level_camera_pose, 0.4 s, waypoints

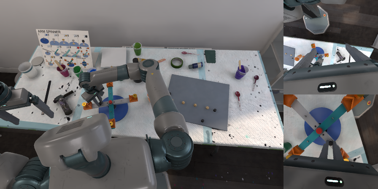R -345 993 538, 0 100 0, -66 0 -75, 17. L -473 614 277, 0 100 0, -98 0 -18, 128. Base. Camera 1098, -6 86 51, 100 7 0
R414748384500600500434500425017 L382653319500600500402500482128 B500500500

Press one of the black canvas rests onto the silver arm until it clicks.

R414751384500600500434500425000
